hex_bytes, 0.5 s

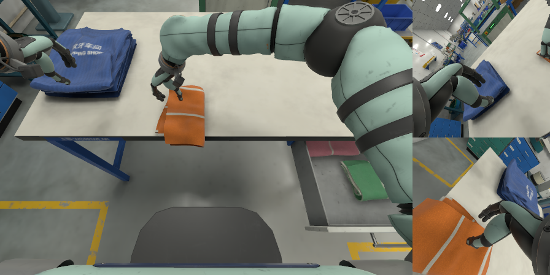R -111 423 354, 23 97 -5, -95 24 20, 51, tips 13 8 104, 18 71 105, 4 71 105. L -330 295 325, 0 99 17, 0 17 -99, 35, tips 13 -15 105, 17 -63 106, 3 -63 106. Base. Head 0 53. Camera 1297, 0 89 45, 100 0 0

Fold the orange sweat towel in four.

8B18358738017856195DD800800800800800800800800800800800800800800800900800800800800800800800800800800800800800800
